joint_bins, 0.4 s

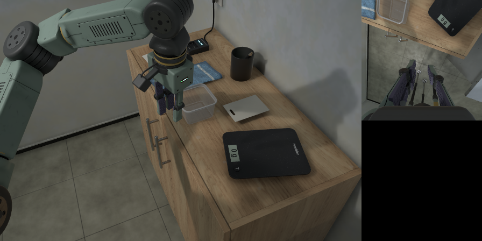R joints -15 112 68 98 67 113 116, 586 -263 229, 5 9 -99, -44 -89 -10, 28. Torso joints 584. Camera 120 -513 714, 64 31 -70, 39 -92 -6

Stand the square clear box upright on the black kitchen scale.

140 122 157 85 162 119 205 60 127
